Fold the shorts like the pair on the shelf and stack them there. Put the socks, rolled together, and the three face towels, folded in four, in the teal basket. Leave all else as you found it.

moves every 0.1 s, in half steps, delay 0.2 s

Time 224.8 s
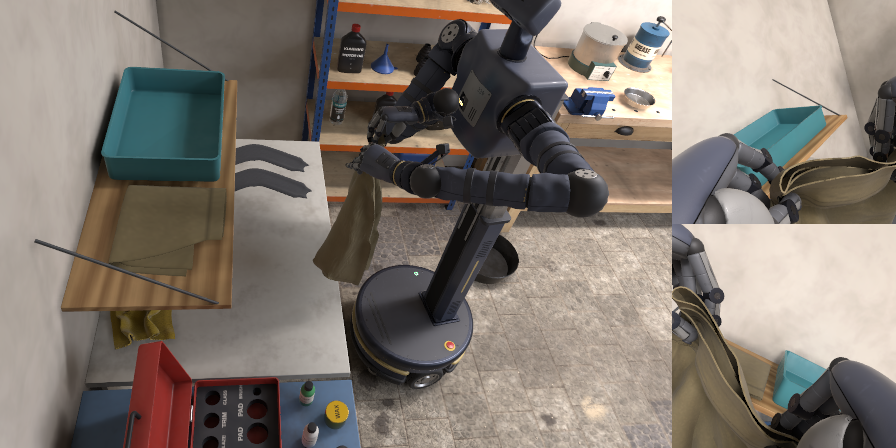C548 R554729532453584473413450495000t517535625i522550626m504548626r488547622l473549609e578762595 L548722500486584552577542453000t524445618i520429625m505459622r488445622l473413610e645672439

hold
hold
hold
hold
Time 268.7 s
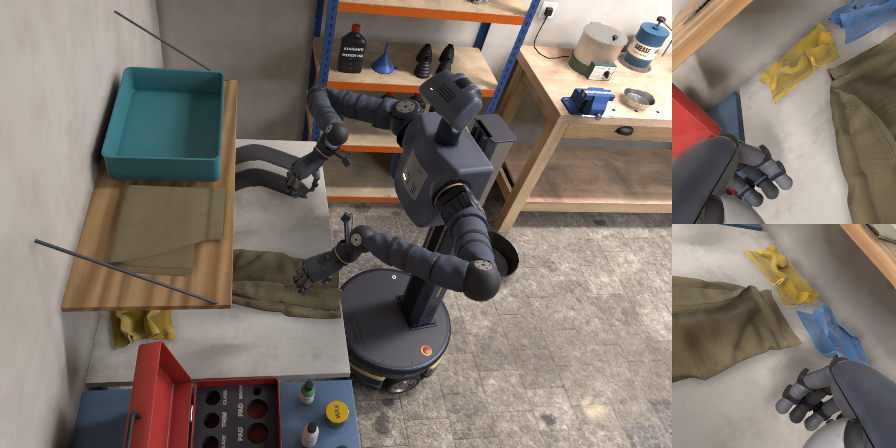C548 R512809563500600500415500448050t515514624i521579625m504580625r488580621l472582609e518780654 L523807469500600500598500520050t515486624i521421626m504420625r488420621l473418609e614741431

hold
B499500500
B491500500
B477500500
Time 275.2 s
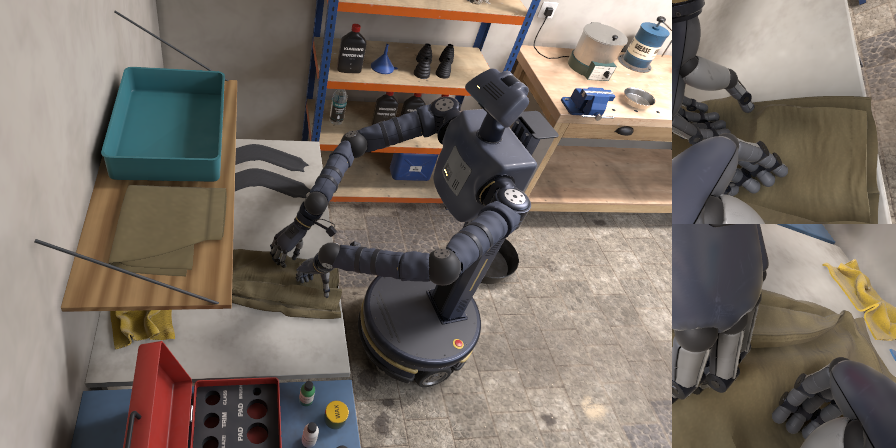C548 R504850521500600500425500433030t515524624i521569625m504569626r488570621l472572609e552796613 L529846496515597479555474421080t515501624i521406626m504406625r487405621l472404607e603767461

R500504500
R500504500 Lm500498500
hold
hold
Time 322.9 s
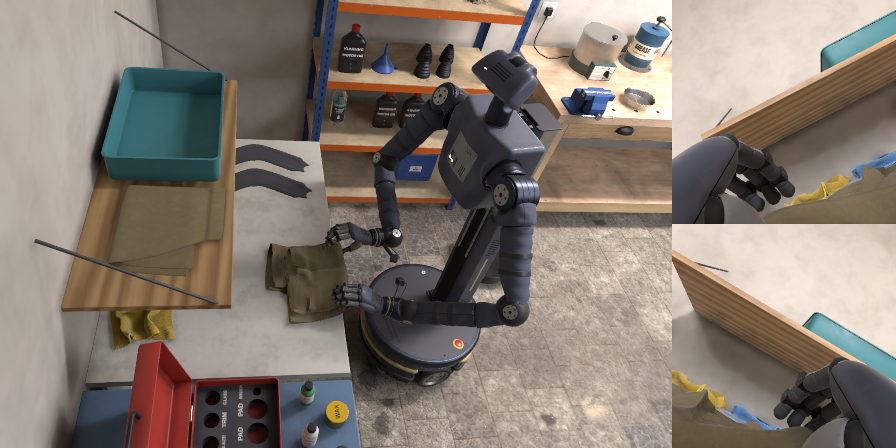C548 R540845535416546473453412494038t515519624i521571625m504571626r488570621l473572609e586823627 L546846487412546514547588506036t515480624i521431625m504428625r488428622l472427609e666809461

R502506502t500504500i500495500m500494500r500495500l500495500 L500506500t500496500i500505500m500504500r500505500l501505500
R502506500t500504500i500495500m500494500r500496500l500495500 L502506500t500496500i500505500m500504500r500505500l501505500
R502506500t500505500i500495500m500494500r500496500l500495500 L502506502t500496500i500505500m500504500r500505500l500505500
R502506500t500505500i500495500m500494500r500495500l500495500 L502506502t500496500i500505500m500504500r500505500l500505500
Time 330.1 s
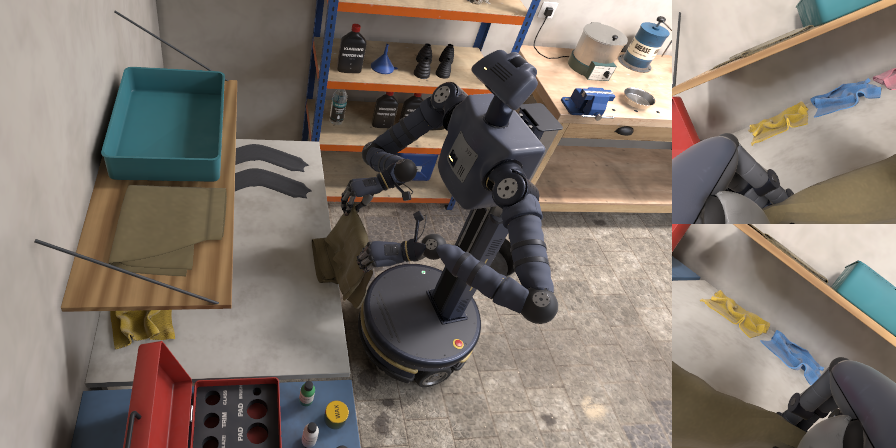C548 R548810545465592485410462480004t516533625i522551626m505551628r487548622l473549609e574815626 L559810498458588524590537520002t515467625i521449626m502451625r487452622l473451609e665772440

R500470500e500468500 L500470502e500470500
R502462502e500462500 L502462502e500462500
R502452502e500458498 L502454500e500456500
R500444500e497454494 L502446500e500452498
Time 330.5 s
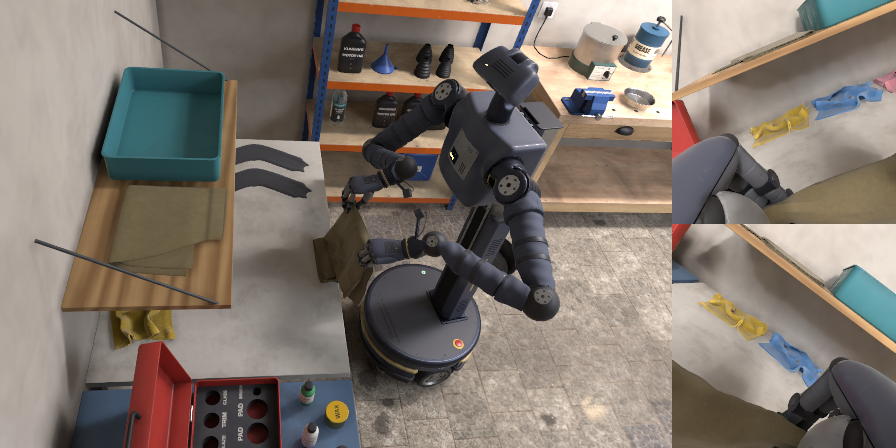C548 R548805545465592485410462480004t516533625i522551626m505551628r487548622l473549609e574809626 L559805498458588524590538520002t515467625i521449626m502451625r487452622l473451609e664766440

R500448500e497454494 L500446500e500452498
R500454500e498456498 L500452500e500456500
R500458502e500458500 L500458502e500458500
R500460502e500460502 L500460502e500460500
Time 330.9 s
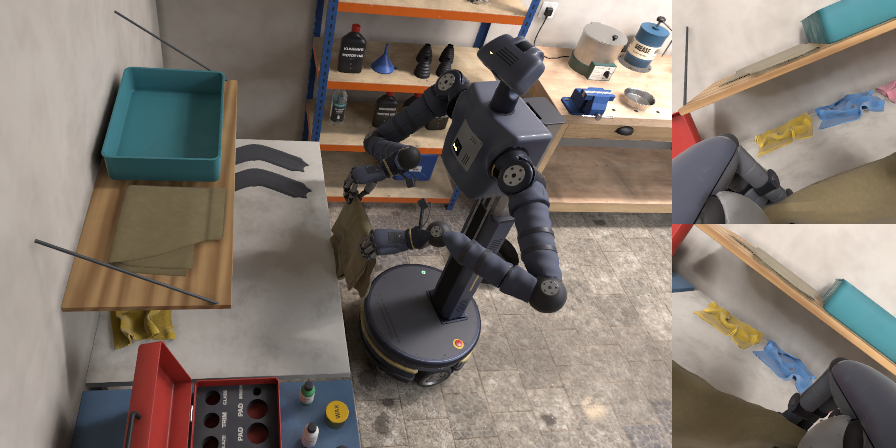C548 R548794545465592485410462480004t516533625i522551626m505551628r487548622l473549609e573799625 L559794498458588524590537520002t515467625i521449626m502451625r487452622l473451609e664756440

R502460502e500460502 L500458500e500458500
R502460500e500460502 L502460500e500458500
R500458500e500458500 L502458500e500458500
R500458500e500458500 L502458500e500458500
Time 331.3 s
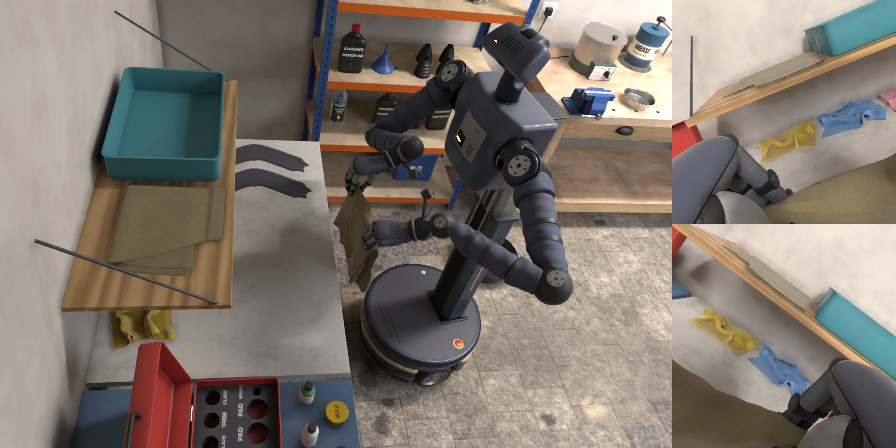C548 R549785545465592485410462480004t516533625i522551626m505551628r487548622l473549609e573790625 L559785498458588524590538520002t515467625i521449626m502451625r487452622l473451609e664747440

R500456500e500458500 L500456500e500458500
R500456502e500458500 L500456502e500458500
R500460502e500458502 L500458502e500458500
R500458502e500458500 L500456500e500456500
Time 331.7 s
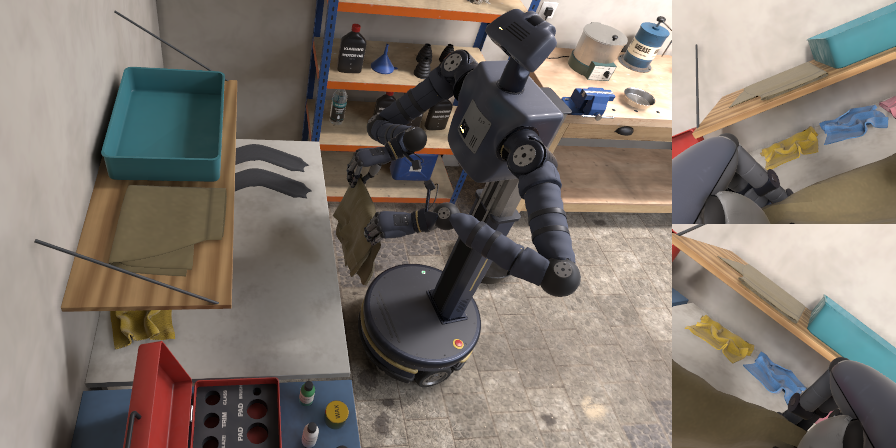C548 R548776545465592485410462480004t516533625i522551626m505551628r487548622l473549609e573781625 L559776498458588524590537520002t515467625i521449626m502451625r487452622l473451609e664738440

R500456500e500458500 L500456500e500456500
R502454500e500456500 L502456500e500456500
R502456500e500456502 L502456500e500456500
R500458502e500456502 L502456500e500456500
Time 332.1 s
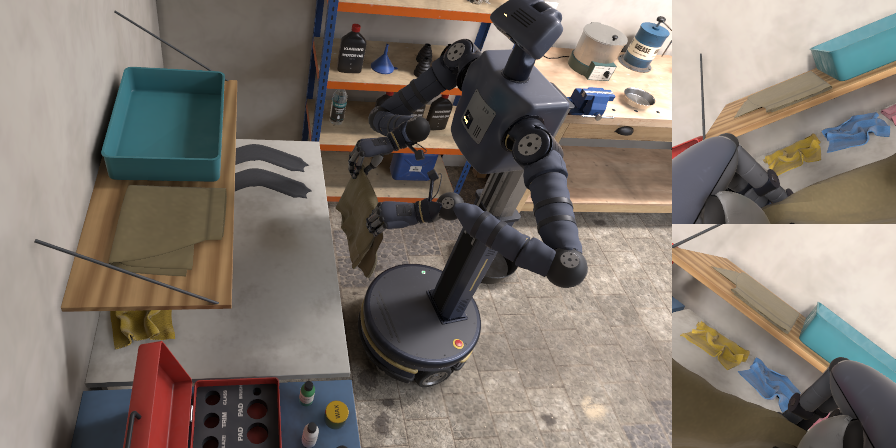C548 R548767545465592485410462480004t516533625i522551626m505551628r487548622l473549609e573772625 L559767498458588524590537520002t515467625i521449626m502451625r487452622l473451609e664729440

R500458502e500458502 L500456500e500458500
R500460502e500458502 L500458502e500458500
R500464500e503460504 L500464502e500460500
R500474500e503466506 L502474500e500466500
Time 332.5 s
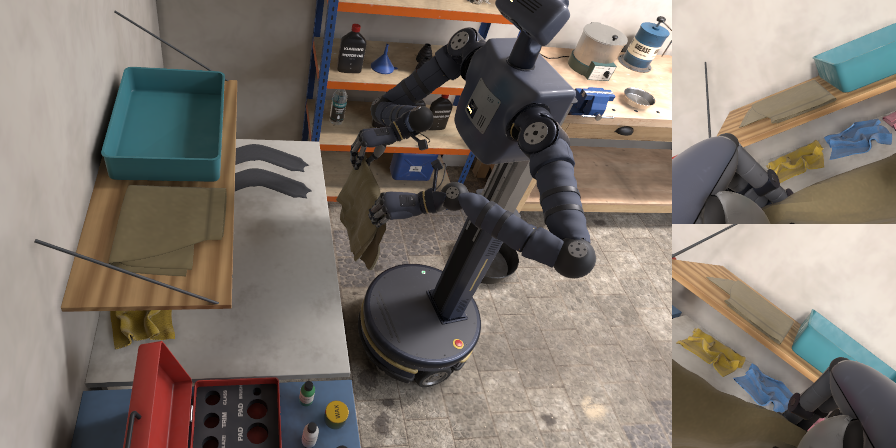C548 R548758545465592485410462480004t516533625i522551626m505551628r487548622l473549609e574763626 L559758498458588524590538520002t515467625i521449626m502451625r487452622l473451609e664719440

R502484500e501480504 L502486500e500480500
hold
L500498500
hold
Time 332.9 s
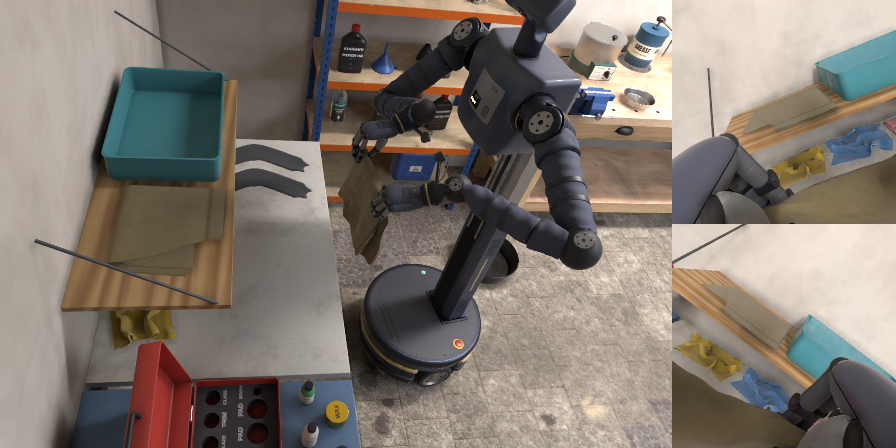C548 R549753545465592485410462480004t516533625i522551626m505551628r487548622l473549609e574758626 L559754498458588524590538520002t515467625i521449626m502451625r487452622l473451609e664715440

hold
R500498502
hold
hold
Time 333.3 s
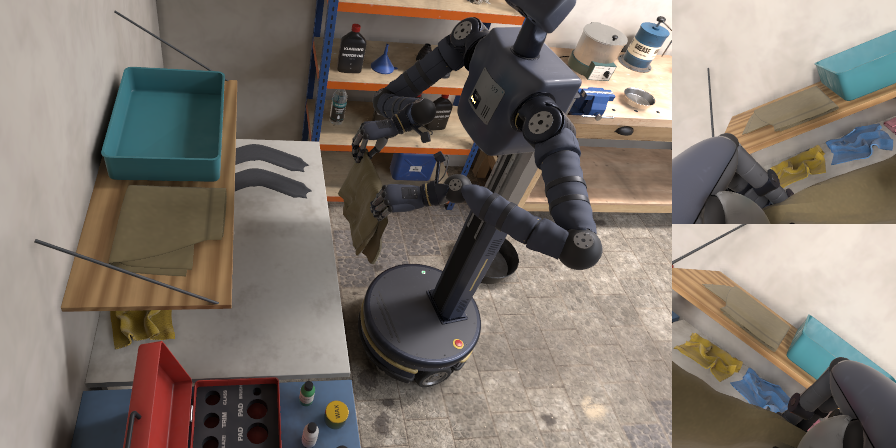C548 R548753545465592485410462480004t516533625i522551626m505551628r487548622l473549609e574758626 L559754498458588524590537520002t515467625i521449626m502451625r487452622l473451609e664715440

hold
hold
hold
B501500502
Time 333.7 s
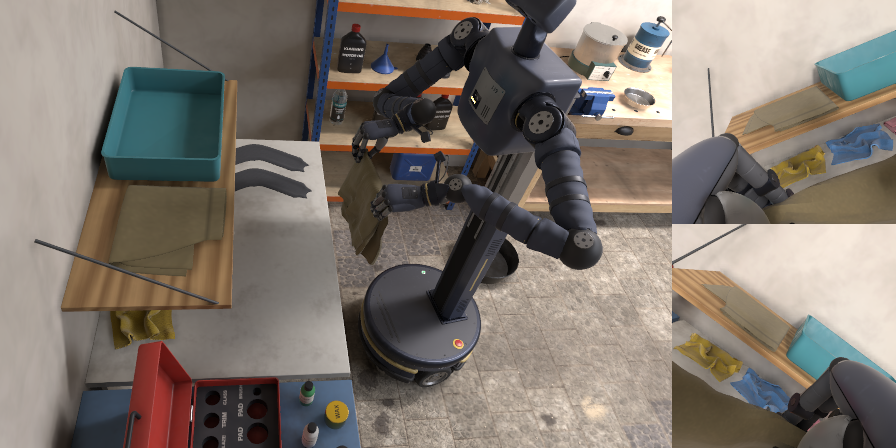C548 R548753545465592485410462480004t516533625i522551626m505551628r487548622l473549609e574758626 L559754498458588524590538520002t515467625i521449626m502451625r487452622l473451609e664715440

B507500511
B517500525
R497500496 L497500496 B527501541
B536502555
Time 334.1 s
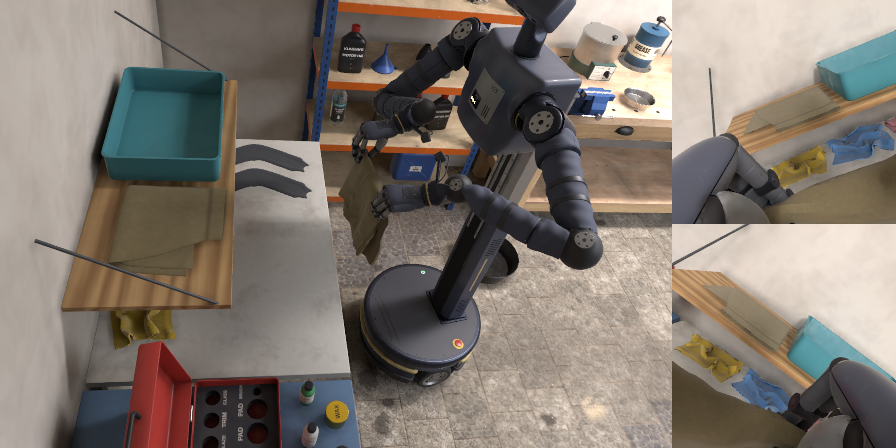C548 R548753543465592484410462478004t516533625i522551626m505551628r487548622l473549609e569758623 L560753496458588523590538522002t515467625i521449626m502451625r487452622l473451609e666715440

L494504491 B543502564
R497500492502498500500 B547503568
R502498498 B547503571
R504498501 B546503569
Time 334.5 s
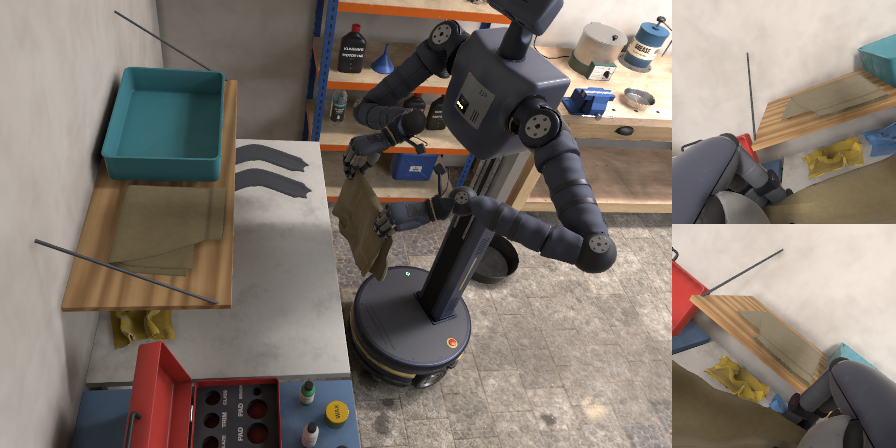C548 R540753518468592479415462463004t516533625i522551626m505551628r487548622l473549609e547758599 L559754473455588516585538537002t515467625i521449626m502451625r487452622l473451609e675715436

L506496501 B542503562
B535502553
B526501539
R503496506 L501496506 B517501524
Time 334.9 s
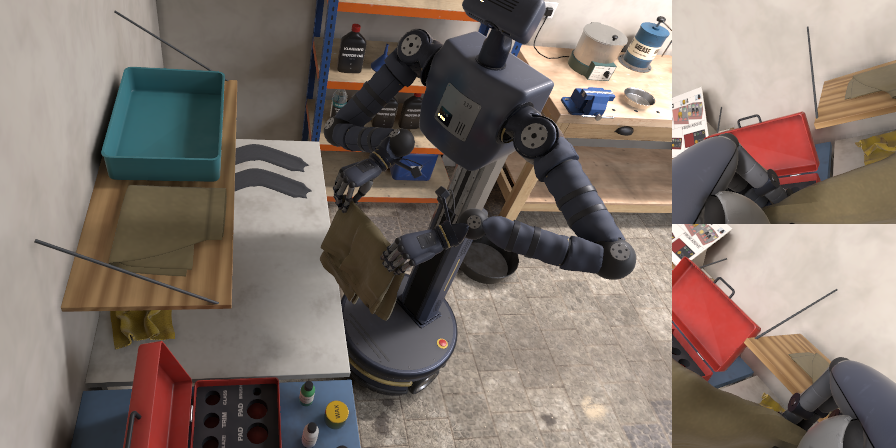C548 R537754484474593473425463445004t516533625i522552626m505551628r487548622l473549609e529758570 L566754445452588506575537554003t515467625i521449626m502451625r487452622l473451609e686714435

B508501509
R502494510 L502494510 B505500493
B510500478
R497500505 L496498503 B518500464
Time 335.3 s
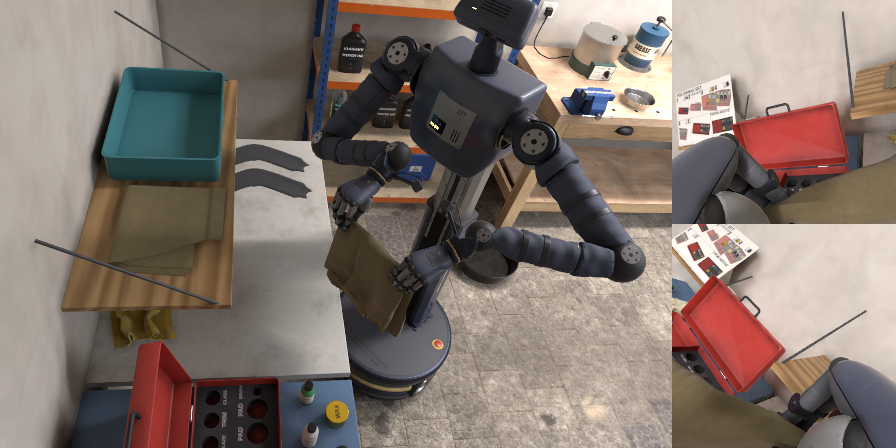C548 R537754478475593472428463442004t516533625i522552626m505551628r487548622l473549609e525758563 L567754440452588504573537557003t515467625i521449626m502451625r487452622l473451609e686715434

R489504498500502498500 L489504496 B525499451
B531499439
B536498431
B539498426
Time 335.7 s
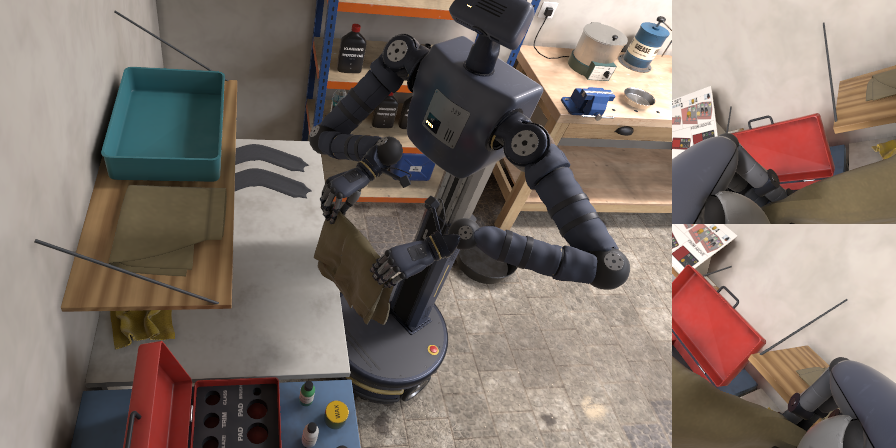C548 R523753484472592474421462451004t516533625i522552626m505551628r487548622l473549609e518758570 L548753443452587509579538549003t515467625i521449626m502451625r487452622l473451609e661715421

L499496506 B539497423
R501498506 B539497424
B537497428
B534498436
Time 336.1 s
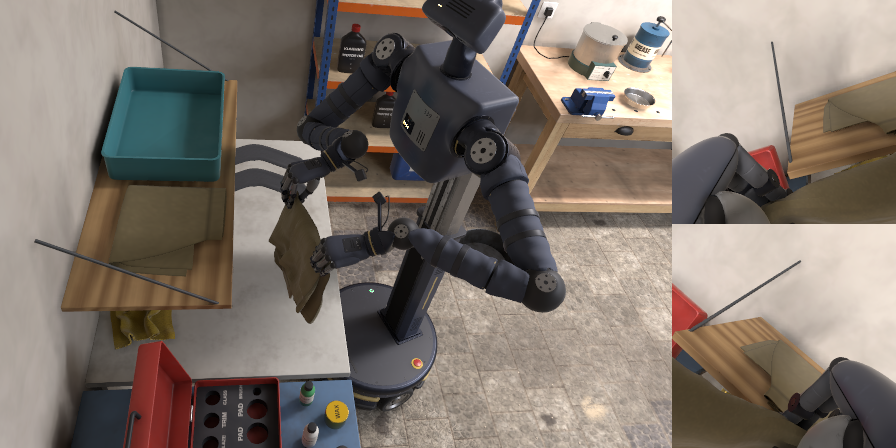C548 R495753497467592481412463470004t516533625i522552626m505551628r487548622l473549609e510758583 L511754452456588519588537531002t515467625i521449626m502451625r487452622l473451609e616715406

L504498499 B529498445
B523499456
B515499470
R508496501 B508499486
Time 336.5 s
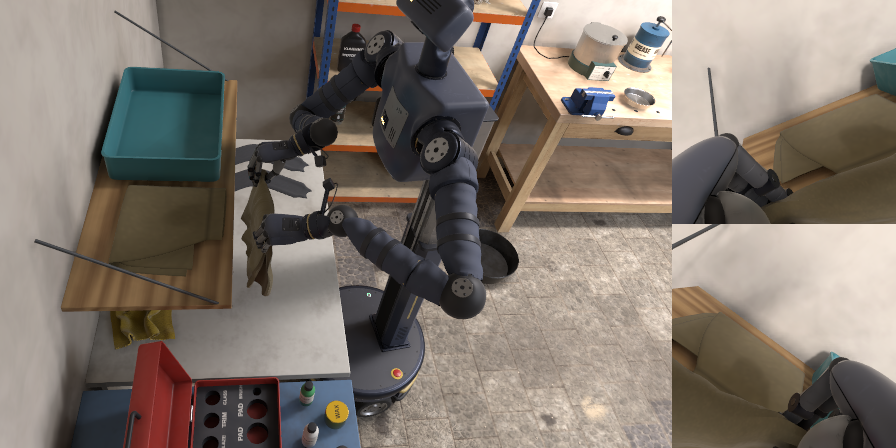C548 R474754513465593487408463486004t515533625i522551626m505551628r487548622l473549609e506758594 L482754466460588527592537514002t515467625i521449626m502451625r487452622l473451609e581715401

R508496497 L510496498
hold
hold
hold
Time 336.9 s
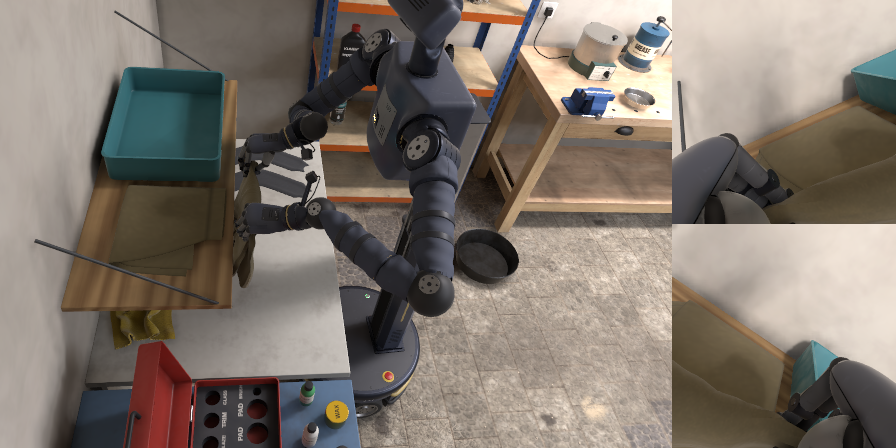C548 R471753517464593488408463490004t515533625i522551626m505551628r487548622l473549609e505758595 L476754470461588528592537510002t515467625i521449626m502451625r487452622l473451609e575715401

hold
hold
hold
hold
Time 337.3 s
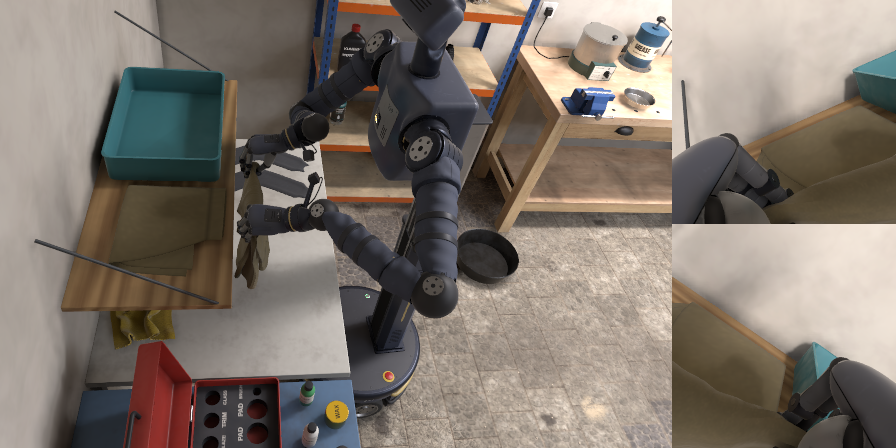C548 R471753517464592488408463489004t515533625i522551626m505551628r487548622l473549609e505758595 L477754469461588528592537511002t515467625i521449626m502451625r487452622l473451609e576715401

B500500500
hold
hold
hold
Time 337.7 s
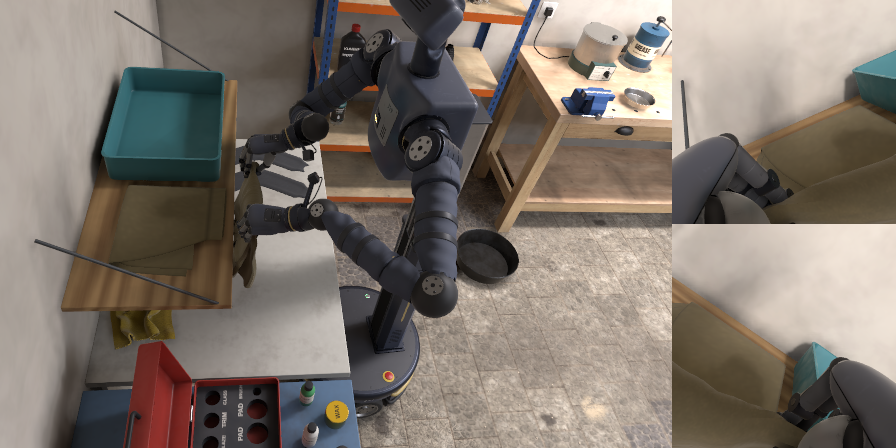C548 R471753517464592488408462489004t515533625i522551626m505551628r487548622l473549609e505758595 L477754469461588528592538511002t515467625i521449626m502451625r487452622l473451609e576715401

hold
hold
hold
hold
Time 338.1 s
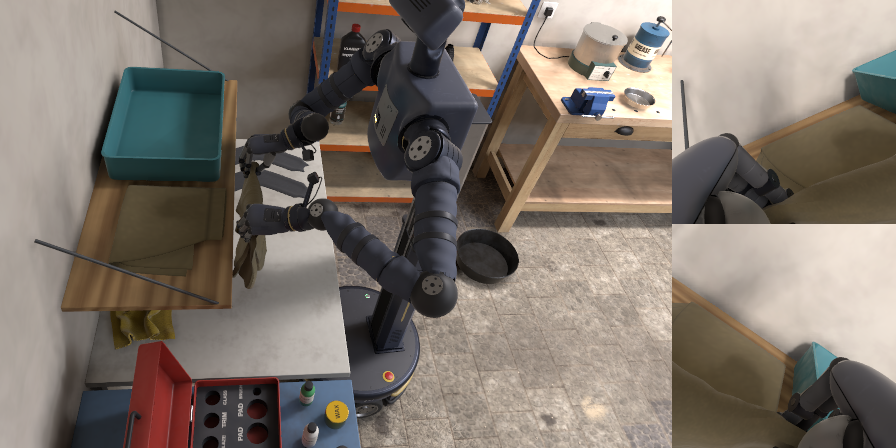C548 R471753517464592488408463489004t515533625i522551626m505551628r487548622l473549609e505758595 L477754469461588528592537511002t515467625i521449626m502451625r487452622l473451609e576715401

hold
hold
hold
hold
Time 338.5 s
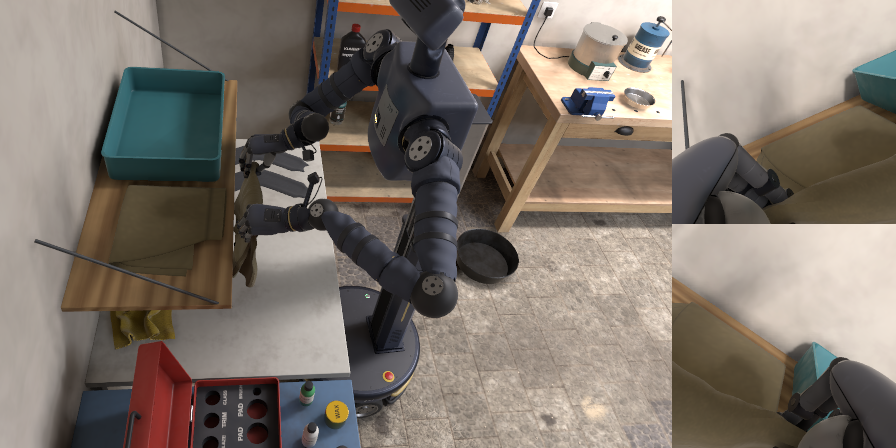C548 R471753517464592488408463489004t515533625i522551626m505551628r487548622l473549609e505758595 L477754469461588528592537511002t515467625i521449626m502451625r487452622l473451609e576715401

hold
hold
hold
hold
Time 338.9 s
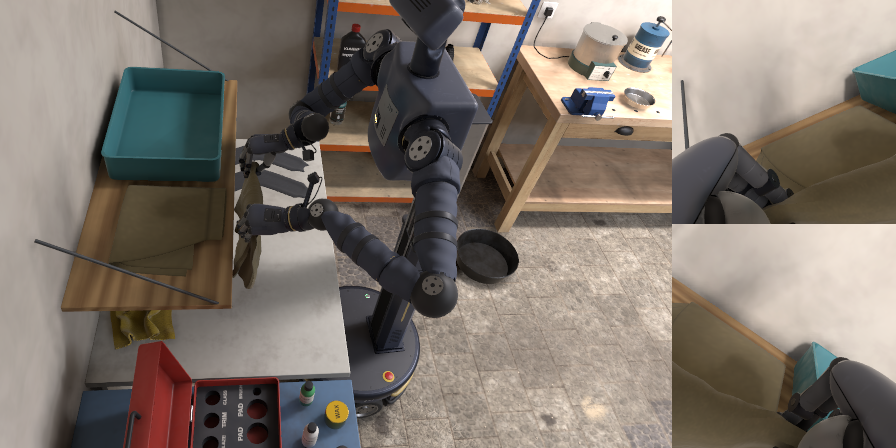C548 R471753517464592488408463489004t515533625i522551626m505551628r487548622l473549609e505758595 L477754469461588528592538511002t515467625i521449626m502451625r487452622l473451609e576715401

hold
hold
hold
hold
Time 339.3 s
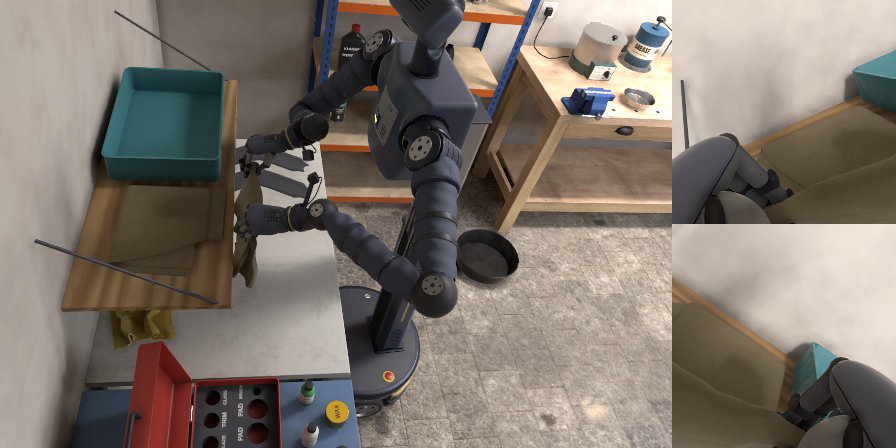C548 R471753517464592488408463489004t515533625i522551626m505551628r487548622l473549609e505758595 L477754469461588528592537511002t515467625i521449626m502451625r487452622l473451609e576715401

hold
hold
hold
hold
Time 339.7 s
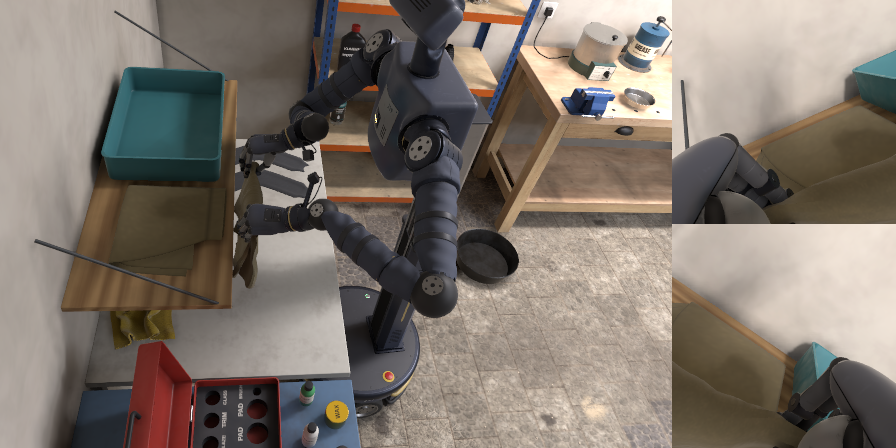C548 R471753517464592488408463489004t515533625i522551626m505551628r487548622l473549609e505758595 L477754469461588528592537511002t515467625i521449626m502451625r487452622l473451609e576715401

hold
hold
hold
hold
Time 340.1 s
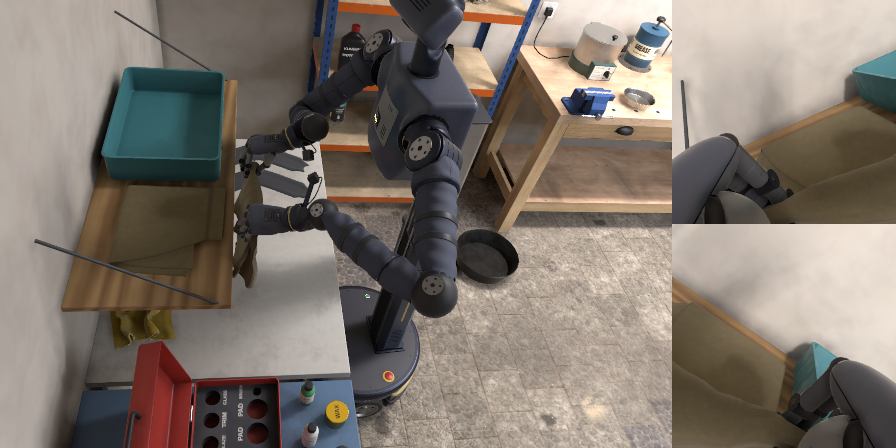C548 R471753517464592488408463489004t515533625i522551626m505551628r487548622l473549609e505758595 L477754469461588528592538511002t515467625i521449626m502451625r487452622l473451609e576715401

hold
hold
hold
hold
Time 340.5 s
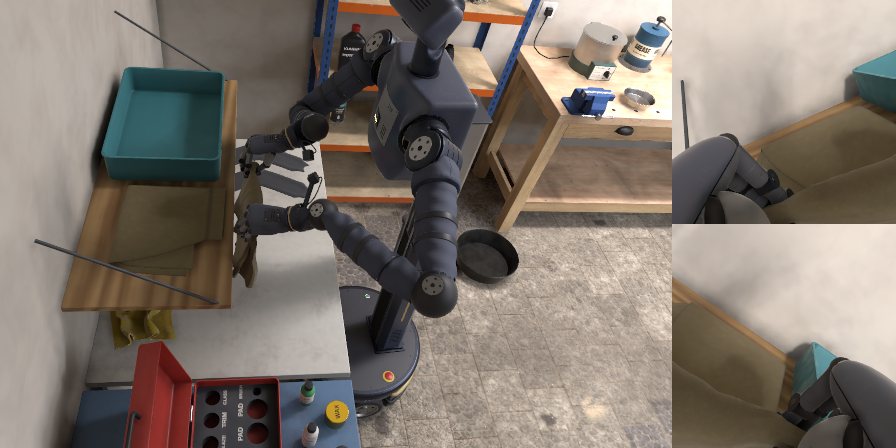C548 R471753517464592488408463489004t515533625i522551626m505551628r487548622l473549609e505758595 L477754469461588528592537511002t515467625i521449626m502451625r487452622l473451609e576715401

hold
hold
hold
hold
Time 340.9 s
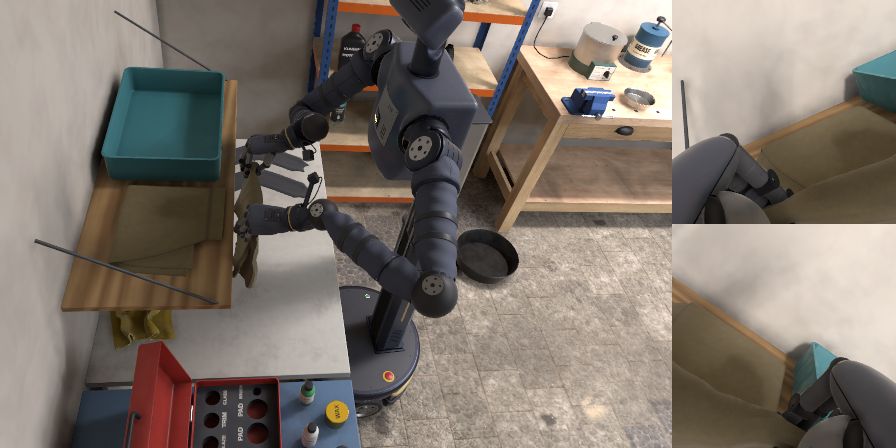C548 R471753517464592488408463489004t515533625i522551626m505551628r487548622l473549609e505758595 L477754469461588528592537511002t515467625i521449626m502451625r487452622l473451609e576715401

hold
hold
hold
hold
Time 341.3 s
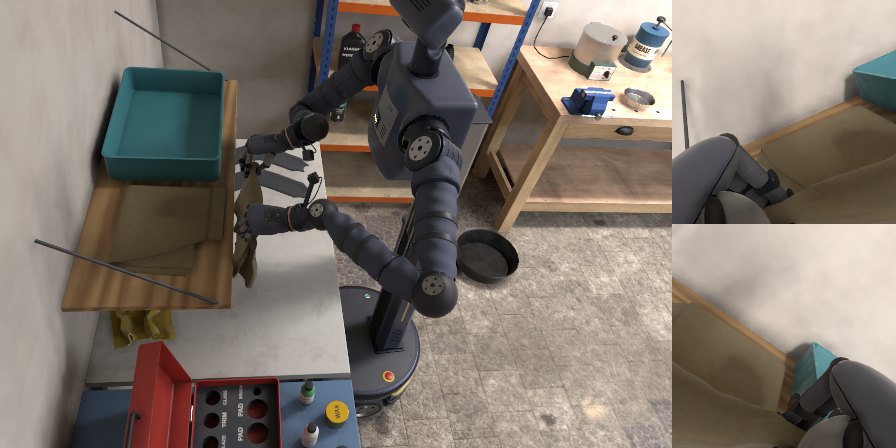C548 R471753517464592488408463489004t515533625i522551626m505551628r487548622l473549609e505758595 L477754469461588528592537511002t515467625i521449626m502451625r487452622l473451609e576715401

hold
hold
hold
hold
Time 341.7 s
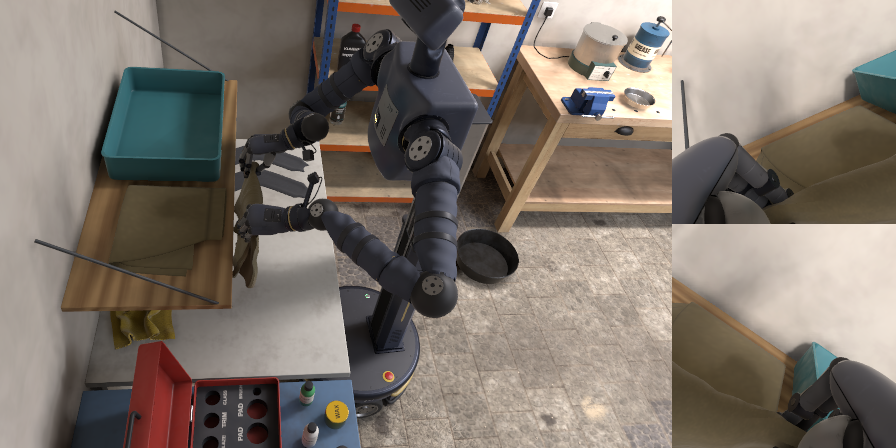C548 R471753517464592488408463489004t515533625i522551626m505551628r487548622l473549609e505758595 L477754469461588528592537511002t515467625i521449626m502451625r487452622l473451609e576715401

hold
hold
hold
R496500501 L496500501
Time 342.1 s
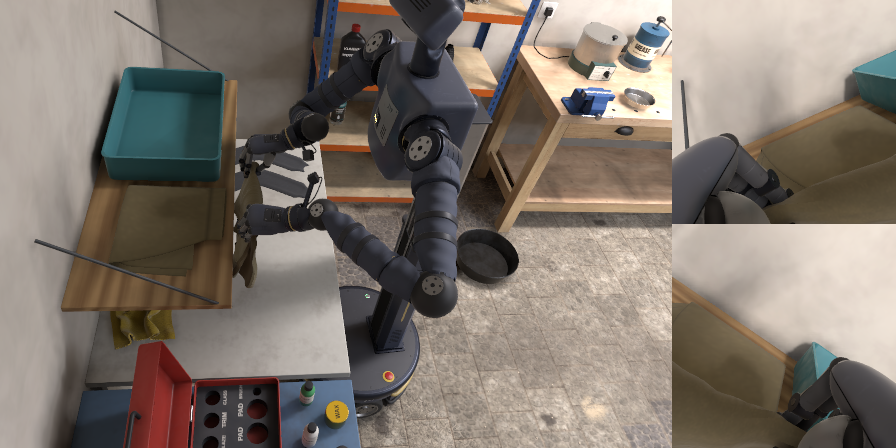C548 R471753517464592488408463489004t515533625i522551626m505551628r487548622l473549609e505758595 L477754469461588528592537511002t515467625i521449626m502451625r487452622l473451609e576715401

R488500500 L488500500
R473502499 L475502498
R463504497500500498500 L465502496500500498500
R459504497 L459502495
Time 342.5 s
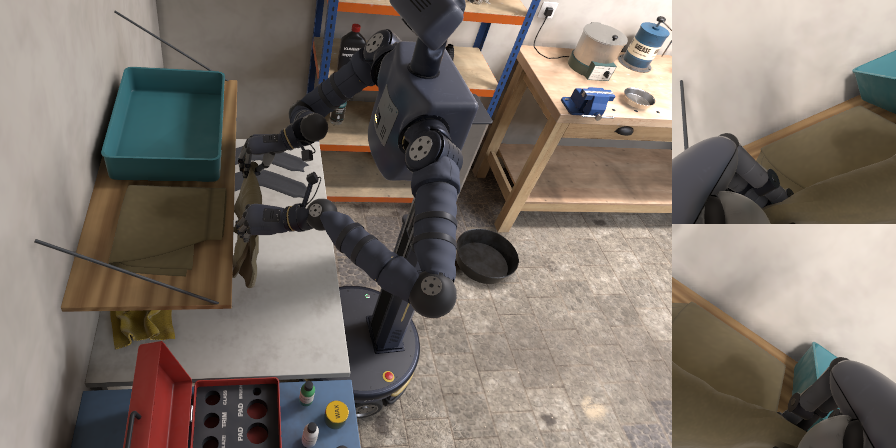C548 R470753517464592488408463489004t515533625i522551626m505551628r487548622l473549609e505758596 L475754469461588528592537511002t515467625i521449626m502451625r487452622l473451609e574716401

R459504495502500498500 L459502495502500498500
R460504495 L459504497
R461504497500500498500 L461504497500500498500
R461504497500500498500e487488504 L461504497500500498500
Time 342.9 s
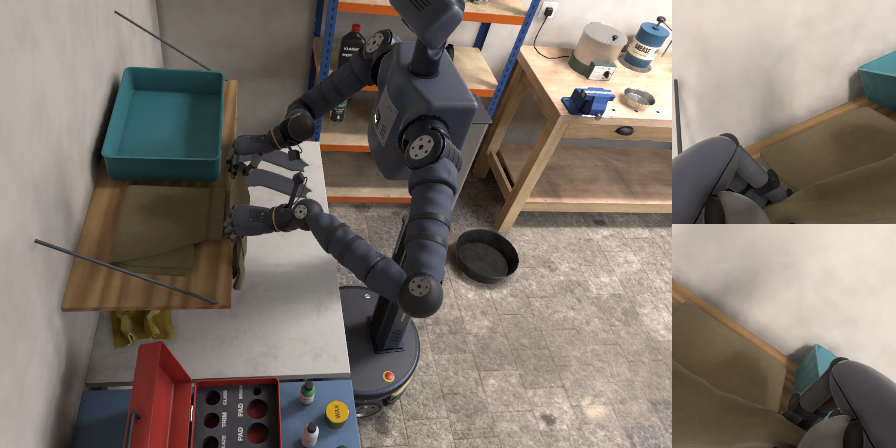C548 R460755515465593489407464489004t515533625i522551626m505551628r487548622l473549609e503756595 L465755468463588529593536511002t515467625i521449626m502451625r487452622l473451609e567720403

R459504497500500498500 L460504495500500498500
R459504497499500496500 L459504495501500496500
R461506497501500496500 L459504495
R460506495501500496500 L460504495499498496500
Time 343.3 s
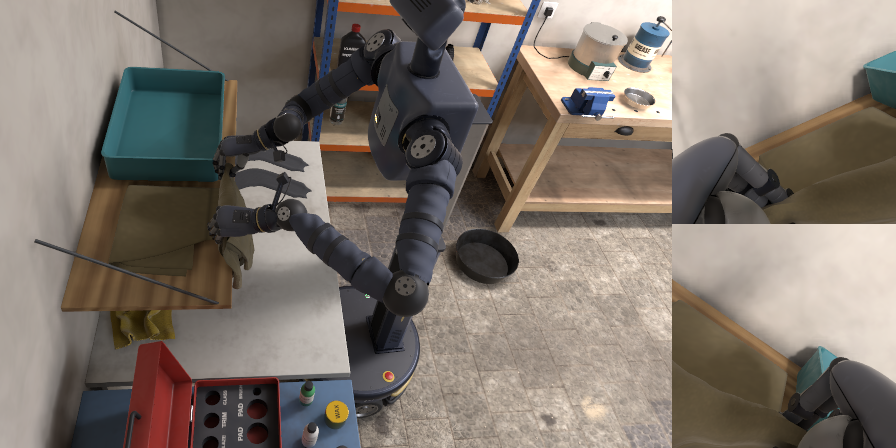C548 R452756515467594489407466489004t515533625i522551626m505551628r487548622l473549609e501754595 L458756467464589529593534510002t515467625i521449626m502451625r487452622l473451609e560722405

R459504495 L460504495499498496500
R459504495499500496500 L459506497501500496500
R461506497499500496500 L459506497501500496500
R459506495501500496500 L459506495501500496500e466496512
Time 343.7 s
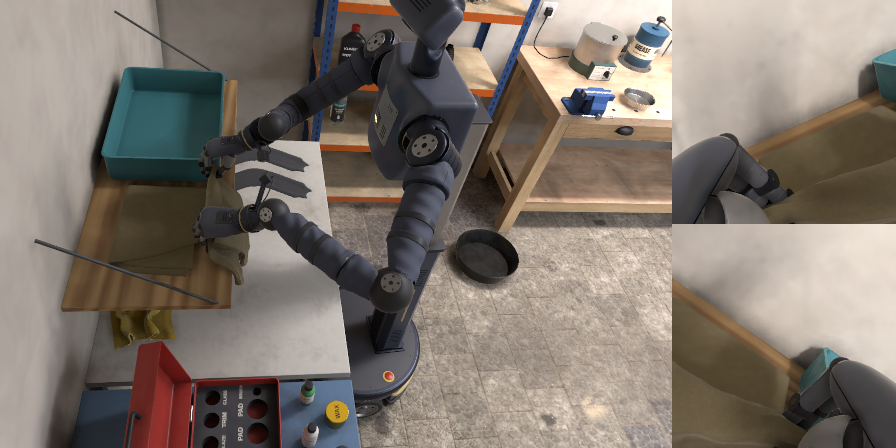C548 R444757514470595490406469489004t515533625i522551626m505551628r487548622l473549609e498752594 L449757466467590529594531511002t515467625i521449626m502451625r487452622l473451609e553723408

R459506495501500496500 L460506495501500496500e466494512
R459506495499500494500 L459506495501500494500
R463508497499500494500 L460506495501500494500
R471504497 L471504497
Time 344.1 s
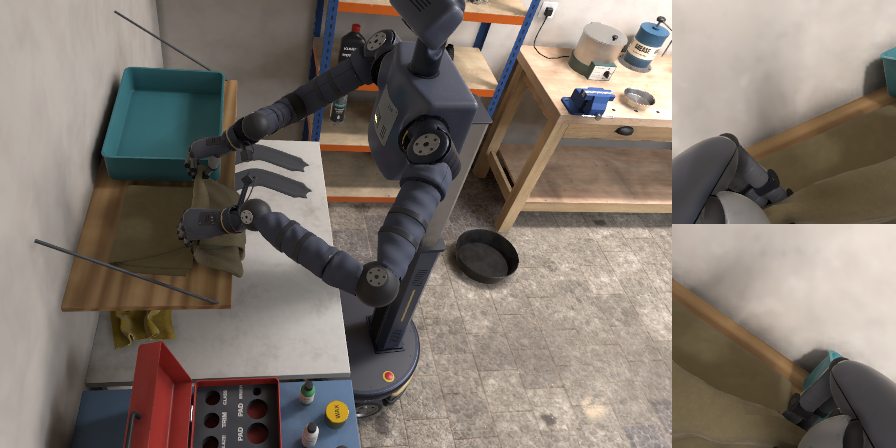C548 R435759513474596490404473489004t515533625i522551626m505551628r487548622l473549609e496749591 L441759465471591530596527511002t515467625i521449626m502451625r487452622l473451609e546723411

R482502499500500498500e491488497 L484502499500498498500
R492500499 L494500499
hold
L500500500
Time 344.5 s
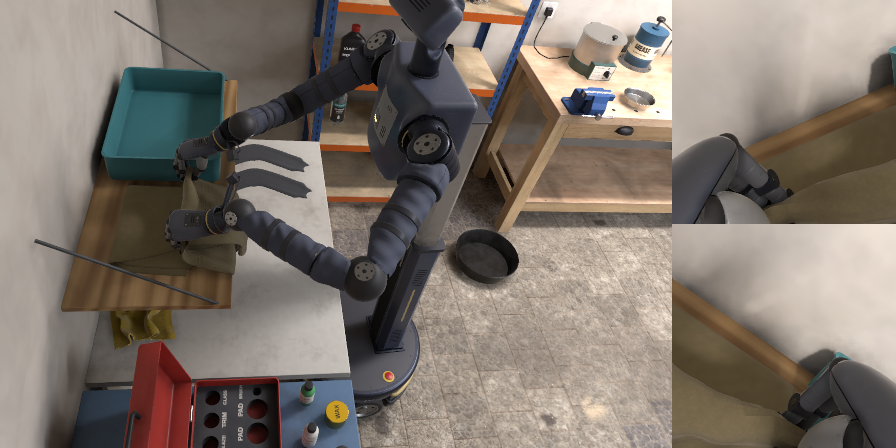C548 R429760512477597490404476489004t515533625i522551626m505551628r487548622l473549609e494747590 L435760465473592530596524512002t515467625i521449626m502451625r487452622l473451609e542723413

hold
hold
hold
hold
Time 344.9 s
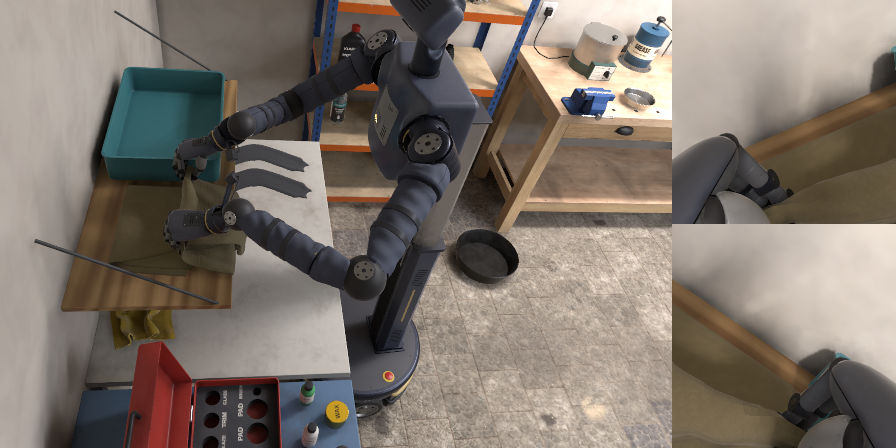C548 R429760512477597490404475489004t515533625i522551626m505551628r487548622l473549609e494747590 L435760464473592530596524512002t515467625i521449626m502451625r487452622l473451609e542723413

hold
hold
hold
hold
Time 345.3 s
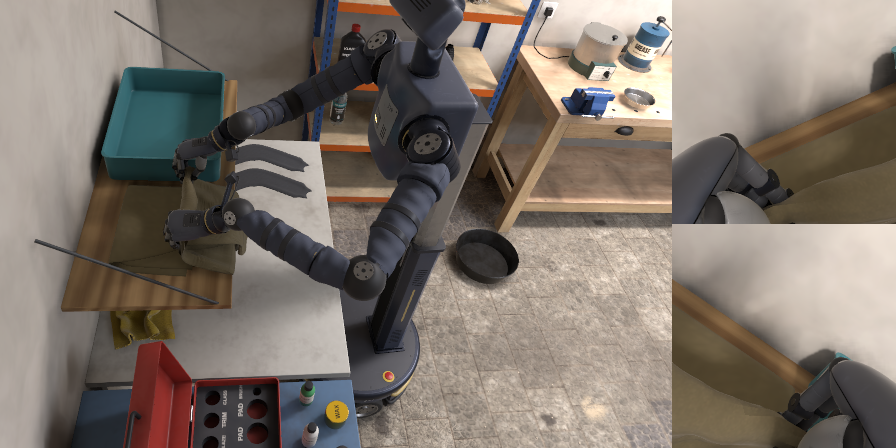C548 R430760512477597490404475489004t515533625i522551626m505551628r487548622l473549609e494747590 L435760464473592530596524512002t515467625i521449626m502451625r487452622l473451609e542723413

hold
hold
hold
hold
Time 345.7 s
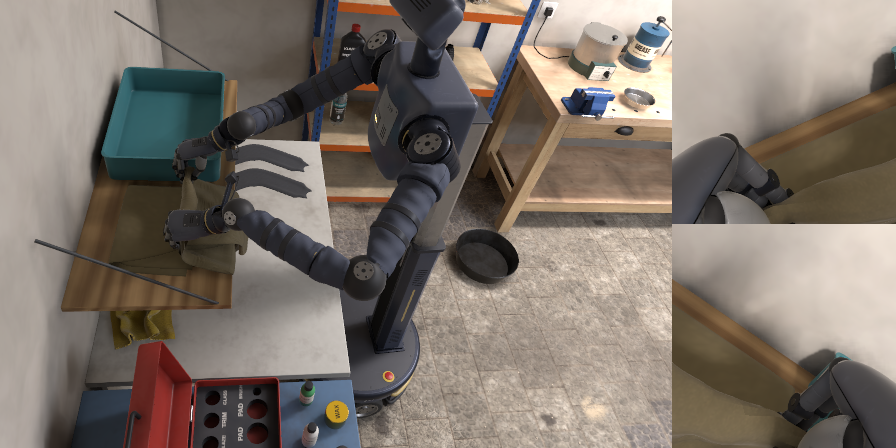C548 R429760512477597490404475489004t515533625i522551626m505551628r487548622l473549609e494747590 L435760464473592530596524512002t515467625i521449626m502451625r487452622l473451609e542723413

hold
hold
hold
hold
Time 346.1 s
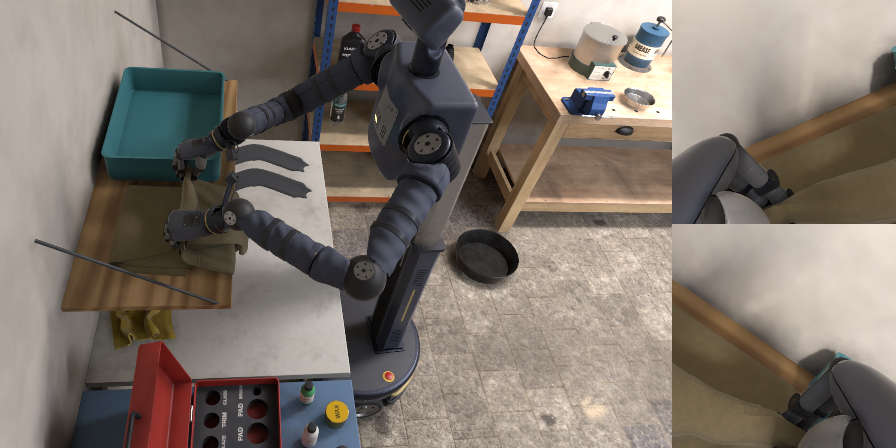C548 R429760512477597490404475489004t515533625i522551626m505551628r487548622l473549609e494747590 L435760464473592530596524512002t515467625i521449626m502451625r487452622l473451609e542723413

hold
hold
hold
hold
